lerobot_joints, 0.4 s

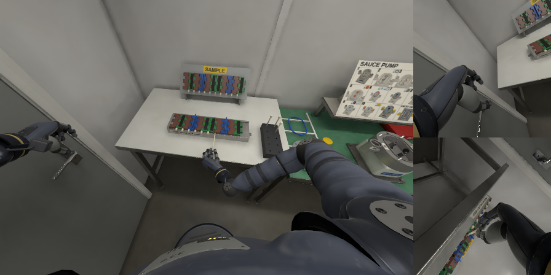R joints 53 34 -119 103 -49 -74 28, 502 -121 45, 93 -36 -8, 34 93 -17, 4, tips 15 36 125, 24 53 126, 7 56 126, -10 42 60, -22 41 54. L joints 79 94 -82 130 50 -48 52, 479 375 286, 26 0 -97, -97 0 -26, 29, tips 15 -17 125, 15 -77 125, 6 -44 74, -10 -40 66, -22 -39 60. Torso joints 820. Base. Head -11 52. Camera 124 -15 664, 60 -12 -79, -19 -98 0
{"right_j1.pos": 52.8, "right_j2.pos": 34.0, "right_j3.pos": -119.3, "right_j4.pos": 102.5, "right_j5.pos": -49.0, "right_j6.pos": -74.3, "right_j7.pos": 27.7, "right_grip.pos": 4, "right_thumb_x.pos": 15.0, "right_thumb_y.pos": 35.9, "right_thumb_z.pos": 124.7, "right_index_x.pos": 23.8, "right_index_y.pos": 53.5, "right_index_z.pos": 125.7, "right_middle_x.pos": 6.8, "right_middle_y.pos": 56.4, "right_middle_z.pos": 125.7, "right_ring_x.pos": -9.7, "right_ring_y.pos": 41.8, "right_ring_z.pos": 59.6, "right_little_x.pos": -21.8, "right_little_y.pos": 40.7, "right_little_z.pos": 54.2, "left_j1.pos": 79.1, "left_j2.pos": 94.4, "left_j3.pos": -82.1, "left_j4.pos": 130.3, "left_j5.pos": 50.2, "left_j6.pos": -48.0, "left_j7.pos": 51.9, "left_grip.pos": 30, "left_thumb_x.pos": 15.1, "left_thumb_y.pos": -16.8, "left_thumb_z.pos": 124.6, "left_index_x.pos": 14.9, "left_index_y.pos": -76.9, "left_index_z.pos": 125.0, "left_middle_x.pos": 6.5, "left_middle_y.pos": -43.7, "left_middle_z.pos": 74.1, "left_ring_x.pos": -10.0, "left_ring_y.pos": -40.0, "left_ring_z.pos": 65.8, "left_little_x.pos": -21.6, "left_little_y.pos": -39.5, "left_little_z.pos": 59.7, "t1.pos": 819.6, "forward.pos": 0.0, "left.pos": 0.0, "turn_left.pos": 0.0, "pan.pos": -11.2, "tilt.pos": 52.0}

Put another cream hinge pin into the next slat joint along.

{"right_j1.pos": 53.1, "right_j2.pos": 34.1, "right_j3.pos": -119.0, "right_j4.pos": 102.0, "right_j5.pos": -48.8, "right_j6.pos": -73.4, "right_j7.pos": 28.0, "right_grip.pos": 0, "right_thumb_x.pos": 15.5, "right_thumb_y.pos": 41.1, "right_thumb_z.pos": 122.4, "right_index_x.pos": 23.0, "right_index_y.pos": 50.4, "right_index_z.pos": 124.7, "right_middle_x.pos": 6.5, "right_middle_y.pos": 53.3, "right_middle_z.pos": 124.1, "right_ring_x.pos": -9.8, "right_ring_y.pos": 41.9, "right_ring_z.pos": 59.5, "right_little_x.pos": -21.6, "right_little_y.pos": 40.7, "right_little_z.pos": 54.2, "left_j1.pos": 79.1, "left_j2.pos": 94.4, "left_j3.pos": -82.1, "left_j4.pos": 130.3, "left_j5.pos": 50.3, "left_j6.pos": -48.0, "left_j7.pos": 51.9, "left_grip.pos": 30, "left_thumb_x.pos": 15.1, "left_thumb_y.pos": -16.5, "left_thumb_z.pos": 124.4, "left_index_x.pos": 14.9, "left_index_y.pos": -76.8, "left_index_z.pos": 125.0, "left_middle_x.pos": 6.5, "left_middle_y.pos": -43.7, "left_middle_z.pos": 74.2, "left_ring_x.pos": -10.0, "left_ring_y.pos": -40.1, "left_ring_z.pos": 65.6, "left_little_x.pos": -21.1, "left_little_y.pos": -39.6, "left_little_z.pos": 59.5, "t1.pos": 819.5, "forward.pos": 0.1, "left.pos": 0.0, "turn_left.pos": 0.0, "pan.pos": -11.2, "tilt.pos": 52.0}
